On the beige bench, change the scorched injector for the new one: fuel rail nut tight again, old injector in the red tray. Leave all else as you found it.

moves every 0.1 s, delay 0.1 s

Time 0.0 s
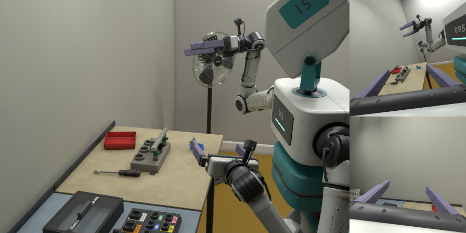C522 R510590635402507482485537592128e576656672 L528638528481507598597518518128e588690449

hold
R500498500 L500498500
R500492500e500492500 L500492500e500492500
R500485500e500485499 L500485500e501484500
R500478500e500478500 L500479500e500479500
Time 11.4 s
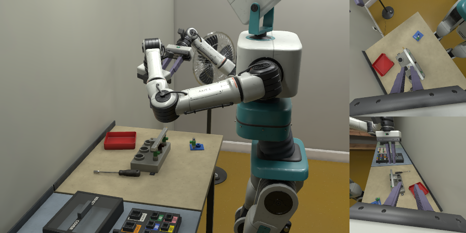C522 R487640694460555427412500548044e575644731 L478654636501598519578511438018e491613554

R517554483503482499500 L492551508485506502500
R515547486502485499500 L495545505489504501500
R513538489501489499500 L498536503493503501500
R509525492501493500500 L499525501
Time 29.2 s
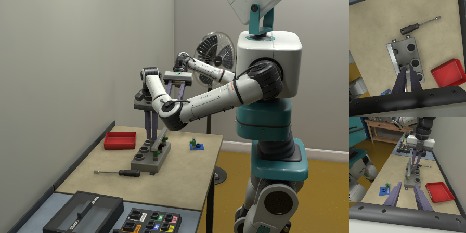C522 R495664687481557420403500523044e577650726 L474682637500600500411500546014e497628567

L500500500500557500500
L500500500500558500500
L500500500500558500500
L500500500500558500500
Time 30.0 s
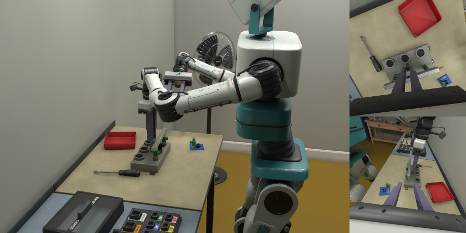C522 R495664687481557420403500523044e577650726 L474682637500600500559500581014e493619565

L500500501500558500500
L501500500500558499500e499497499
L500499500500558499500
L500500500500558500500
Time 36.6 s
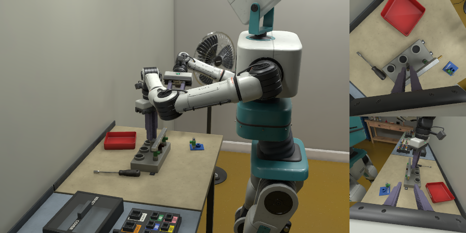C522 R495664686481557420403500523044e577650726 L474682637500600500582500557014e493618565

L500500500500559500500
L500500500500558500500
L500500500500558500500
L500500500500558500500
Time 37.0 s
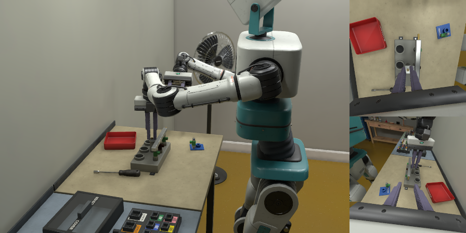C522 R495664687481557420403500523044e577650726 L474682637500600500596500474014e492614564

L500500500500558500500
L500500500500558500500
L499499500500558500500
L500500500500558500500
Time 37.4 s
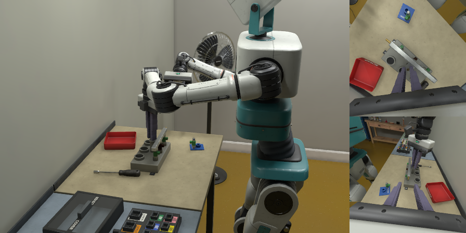C522 R495664687481557420403500523044e577650726 L474682637500600500542500409014e491612564

L500500500500558500500
L500500500500558500500
L500500500500558500500e500499501
L500500499499554500486
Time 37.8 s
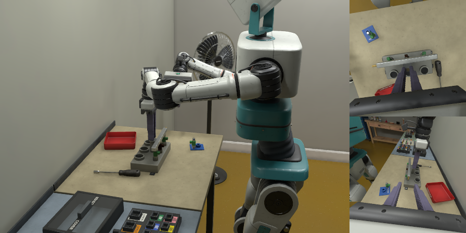C522 R495664687481557420403500523044e577650726 L474682637500600501457500410014e491610564

L500500500499534500500
L500500501500512500500
L500500500
L500500500500496500500
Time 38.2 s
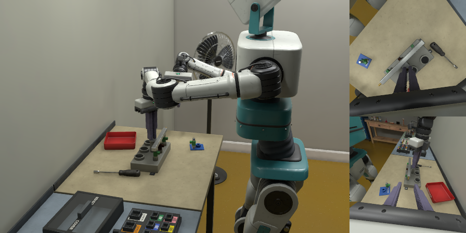C522 R495664687481557420403500523044e577650726 L474682637500600500425500434007e491609564

L500500500500476500500
L500500500500454500500
L500500500500444500500
L500500500500442500500
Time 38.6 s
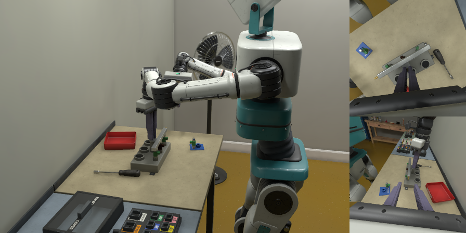C522 R495664687481557420403500523044e577650726 L474682637500600500462500408007e491610564

L500500500500442500500
L500500500500442500500
L500500500500442500500
L500500501500442500500e502509501
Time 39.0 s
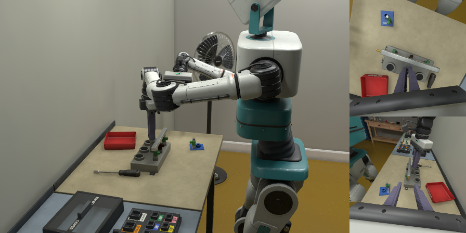C522 R495664687481557420403500523044e577650726 L474682637500600500546500411007e491612564

L500500501500442500500
L500500501500442500500
L500500501500442500500
L500500501501442500500
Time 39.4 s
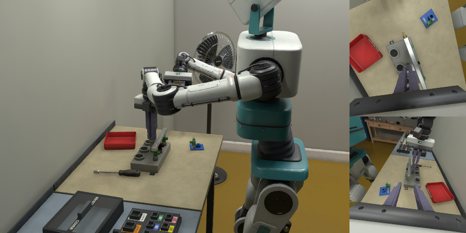C522 R495664686481557420403500523044e577650726 L474682637500600499595500468007e492615564

L499500501501442500500
L499500501500441500500
L499500501500441500500
L499500501500442501500
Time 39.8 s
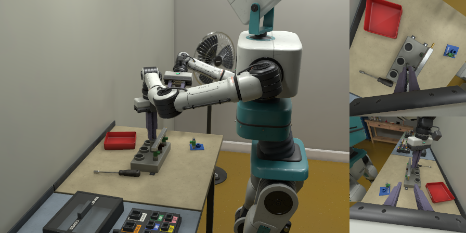C522 R495664687481557420403500523044e577650726 L474682637500600500585500552007e493617565

L499500501500442501500e504511502
L499500501500442500500
L499500501500442500500
L499500501500442500500
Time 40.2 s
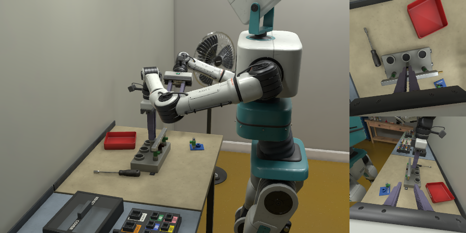C522 R495664687481557420403500523044e577650726 L474682637500600500504500600007e495623565

L499500500500442500500
L499500500500442500500
L499500500499442500500
L499500500499446500510
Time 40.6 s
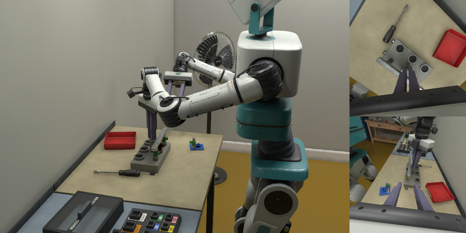C522 R495664687481557420403500523044e577650726 L474682637500600500426500568007e496626566

L499500500500466500507
L499500500500487500500
hold
hold
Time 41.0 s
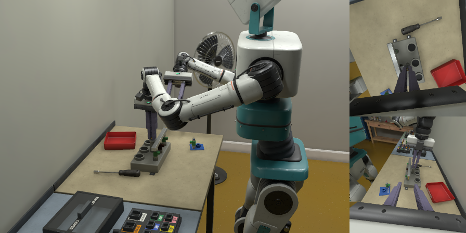C522 R495664687481557420403500523044e577650726 L474682637500600500405500532007e497628567

hold
L500500500500505500500
L500500500500525500500
L500500500500546500500
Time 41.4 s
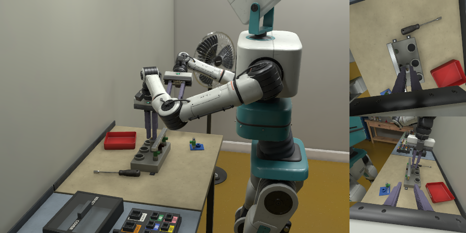C522 R495664687481557420403500523044e577650726 L474682637500600500408500539014e497627567

L500500500500556500500e496492497
L500500500500558500500
L501500500500558500500
L500500499500558500500
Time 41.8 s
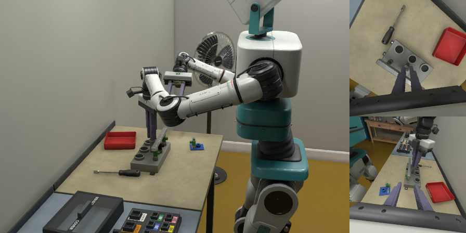C522 R495664687481557420403500523044e577650726 L474682637500600500456500590014e495624566

L500500500500558500500
L500500500500558500500
L500500500500558500500
L500500500500558500500
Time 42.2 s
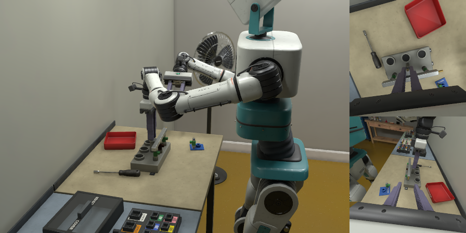C522 R495664687481557420403500523044e577650726 L474682637500600500550501586014e493618565

L500500500500558499500e499496499
L500500500500558499500
L500500500500558500500
L500499500501558500500
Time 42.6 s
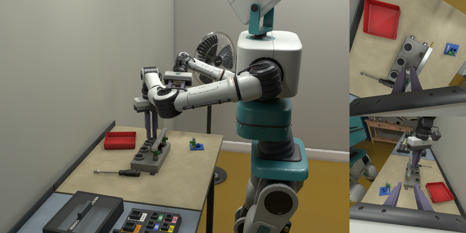C522 R495664687481557420403500523044e577650726 L474682637500600500598500517014e492616565

L500500500501558500500
L500500500500558500500
L500500500500558500500
L500500500500559500500
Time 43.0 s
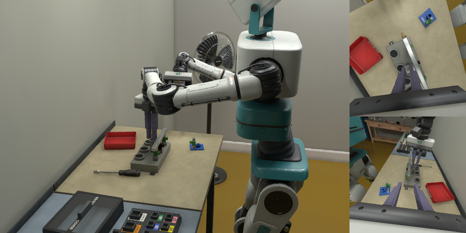C522 R495664687481557420403500523044e577650726 L474682637500600500583500444014e492614564

L500500500500559500500
L500500500500558500500
L500500500500558500500
L500500500500558500500
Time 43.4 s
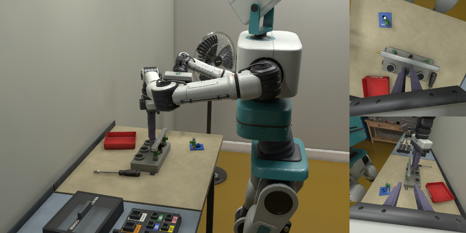C522 R495664687481557420403500523044e577650726 L474682637500600500500500400014e491610564

L500500500500558500500
L500500500500554500500
L500500500500534500500
hold
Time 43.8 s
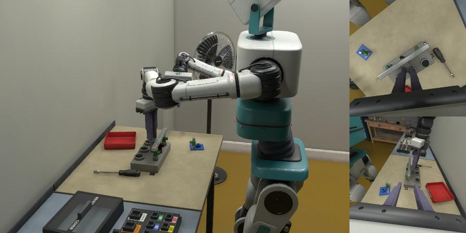C522 R495664687481557420403500523044e577650726 L474682637500600500432500427014e491609564

hold
hold
L500500500500500500486
hold
hold
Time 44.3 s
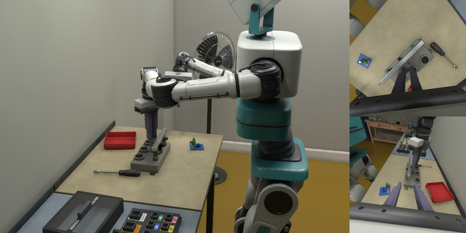C522 R495664687481557420403500523044e577650726 L474682637500600500425501434014e491609564

hold
hold
hold
L500500500500487501500
L500500500500464500500e501506500
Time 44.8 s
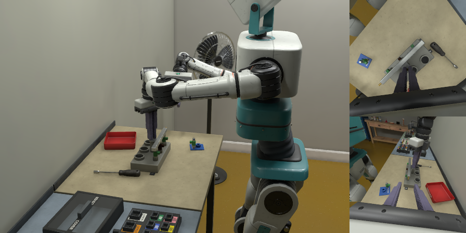C522 R495664687481557420403500523044e577650726 L474682637500600500426500432007e491609564

L500500500500448500500
L500500500500443500500
L500500500500442500500
L500500500500442500500
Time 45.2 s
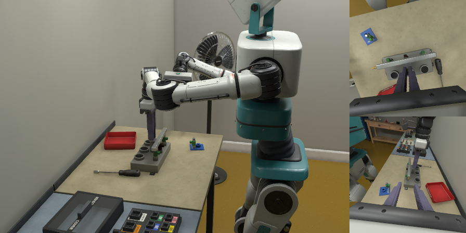C522 R495664687481557420403500523044e577650726 L474682637500600500493500400007e491611564

L500500500500442500500
L500500501500442500500
L500500501500442499500
L500500501500442500500
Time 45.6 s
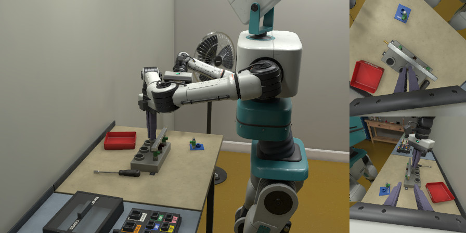C522 R495664686481557420403500523044e577650726 L474682637500600500572500431007e492613564

L500500501500441500500
L500500501500441500500e503511501
L499500501500442500500
L499500501501442500500
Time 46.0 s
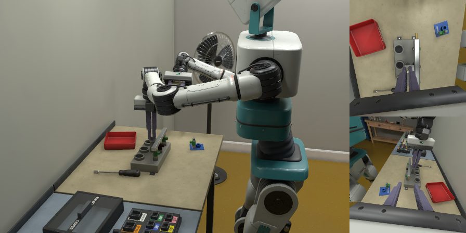C522 R495664687481557420403500523044e577650726 L474682637500600500600500500007e492616564

L499500501500442500500
L499500501500442500500
L499500501500442501500
L499500501500442501500
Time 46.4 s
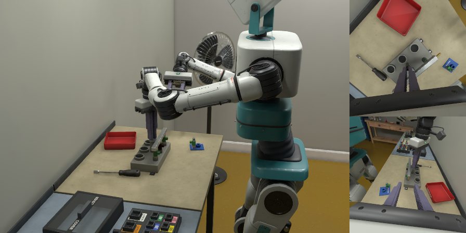C522 R495664687481557420403500523044e577650726 L474682637501600500564500577007e493619565

L499500501500442501500
L499500501500442500500
L499500501500442501500
L499500500500442501500
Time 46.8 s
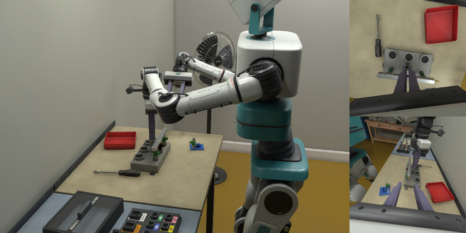C522 R495664687481557420403500523044e577650726 L474682637501600500483500599007e494622565

L499500500500442500500e505512504
L499500500500442500500
L499500500500454500510
L499500500500478500507
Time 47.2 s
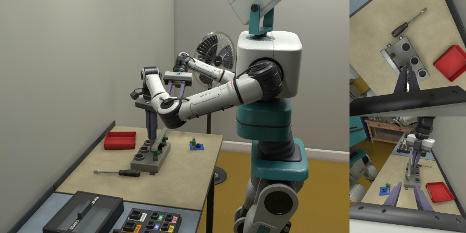C522 R495664687481557420403500523044e577650726 L474682637500600500409500543007e497628567

hold
L499500500500500500500
hold
hold
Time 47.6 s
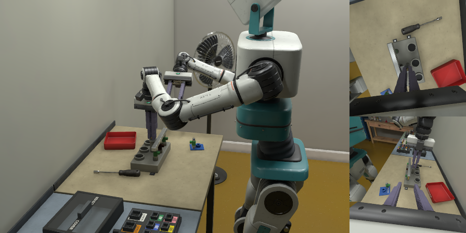C522 R495664687481557420403500523044e577650726 L474682637500600500405500532007e497628567

hold
hold
L500500500500513500500
L500500500500536500500
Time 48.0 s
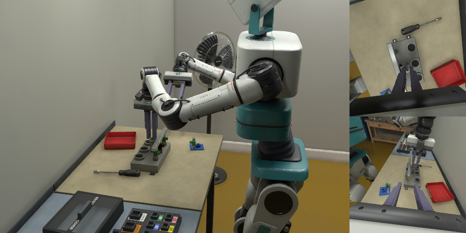C522 R495664687481557420403500523044e577650726 L474682637500600500408500539014e497627567

L500500500500552500500
L501500500500558500500
L501500500500558500500
L500500500500558500500
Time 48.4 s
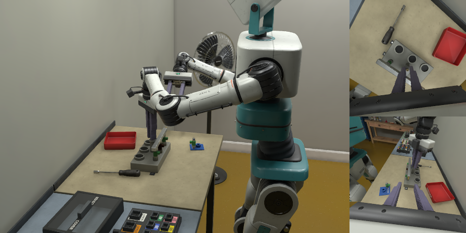C522 R495664687481557420403500523044e577650726 L474682637500600500466500594014e495623566

L500500500500558500500
L500500500500558500500
L500500500501558500500
L499499500500558500500e499496498
